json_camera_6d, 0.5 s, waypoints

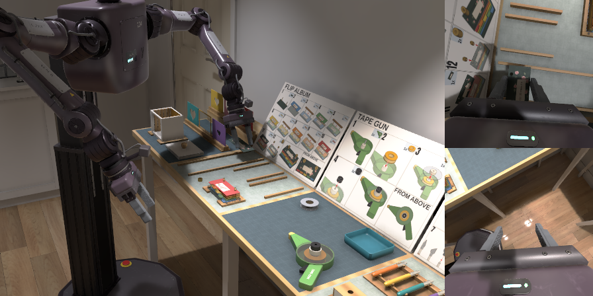R -192 159 1270, 49 80 35, 4 38 -93, 71. L 84 -17 1916, 22 98 1, -86 20 -46, 49. Camera 771, 0 -93 -38
{"right": {"position": [-0.192, 0.159, 1.270], "rotation": [0.868, -0.472, -0.154, 0.040, 0.377, -0.925], "gripper": 0.071}, "left": {"position": [0.084, -0.017, 1.916], "rotation": [0.453, -0.090, -0.887, -0.864, 0.199, -0.462], "gripper": 0.049}}

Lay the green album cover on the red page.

{"right": {"position": [-0.192, 0.158, 1.270], "rotation": [0.868, -0.472, -0.155, 0.040, 0.377, -0.925], "gripper": 0.071}, "left": {"position": [0.070, -0.015, 1.854], "rotation": [0.448, -0.100, -0.888, -0.868, 0.188, -0.459], "gripper": 0.047}}
